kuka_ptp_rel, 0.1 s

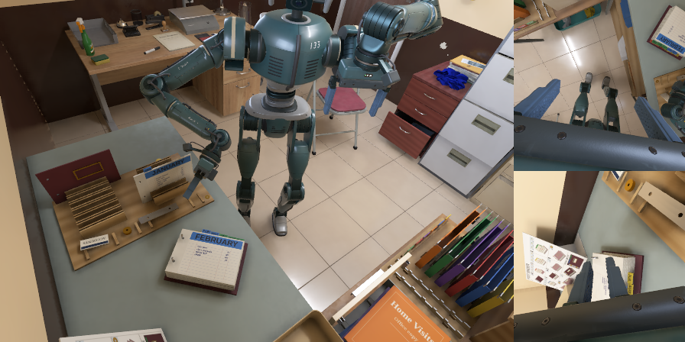R joints 50 58 -78 114 1 -85 -17, 515 -346 158, 72 -48 -50, -62 -14 -77, 20. L joints 132 15 -113 68 -49 98 -133, 492 86 489, 0 0 -100, 0 -100 0, 110. Torso joints 469. Base. Camera 1089 -203 889, -68 8 -73, 4 100 8

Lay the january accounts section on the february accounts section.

R: PTP_REL {A1 1.57, A2 5.00, A3 0.70, A4 2.33, A5 6.55, A6 2.21, A7 -7.07}
